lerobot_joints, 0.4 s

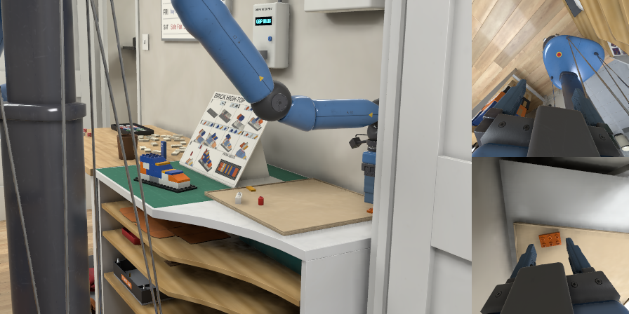R joints 47 32 57 0 -90 66, 447 -614 51, 0 0 -100, -92 39 0, 61. L joints 10 -48 143 0 -100 -10, 134 225 100, -9 -1 -100, 0 -100 1, 94. Torso joints 697. Base. Camera -1096 -796 451, 92 35 -19, 36 -93 1
{"right_j1.pos": 47.2, "right_j2.pos": 32.2, "right_j3.pos": 57.5, "right_j4.pos": -0.1, "right_j5.pos": -89.7, "right_j6.pos": 65.8, "right_grip.pos": 65, "left_j1.pos": 9.8, "left_j2.pos": -48.1, "left_j3.pos": 143.1, "left_j4.pos": 0.0, "left_j5.pos": -100.1, "left_j6.pos": -9.8, "left_grip.pos": 100, "t1.pos": 697.1, "forward.pos": 0.0, "left.pos": 0.0, "turn_left.pos": 0.0}

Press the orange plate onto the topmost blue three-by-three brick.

{"right_j1.pos": 47.5, "right_j2.pos": 32.9, "right_j3.pos": 52.9, "right_j4.pos": 0.4, "right_j5.pos": -85.7, "right_j6.pos": 66.0, "right_grip.pos": 65, "left_j1.pos": 9.6, "left_j2.pos": -48.1, "left_j3.pos": 143.1, "left_j4.pos": 0.0, "left_j5.pos": -100.1, "left_j6.pos": -9.7, "left_grip.pos": 100, "t1.pos": 697.1, "forward.pos": -0.1, "left.pos": 0.0, "turn_left.pos": 0.0}
